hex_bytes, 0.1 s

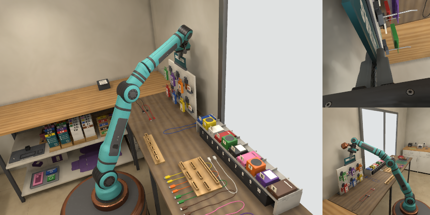R 84 531 1717, -17 87 47, -94 0 -35, 4. Camera 1759, -5 48 88, 99 11 0

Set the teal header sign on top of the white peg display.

8117FF81C800800800FF8
